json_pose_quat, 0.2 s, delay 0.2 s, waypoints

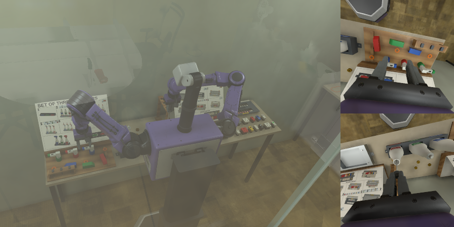R 418 -84 319, 14 0 -99, -3 100 0, 11. L 370 443 173, 0 0 -100, -3 100 0, 50. Base. Camera -717 455 1361, 68 -33 -65, -34 -93 12
{"right": {"position": [0.418, -0.084, 0.319], "rotation": [0.069, -0.017, 0.997, -0.001], "gripper": 0.011}, "left": {"position": [0.370, 0.443, 0.173], "rotation": [0.001, -0.015, 1.000, 0.001], "gripper": 0.050}, "base": [0.000, 0.000, 0.000]}

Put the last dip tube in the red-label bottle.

{"right": {"position": [0.418, -0.084, 0.243], "rotation": [0.070, -0.017, 0.997, 0.001], "gripper": 0.009}, "left": {"position": [0.370, 0.443, 0.172]}, "base": [0.000, 0.000, 0.001]}
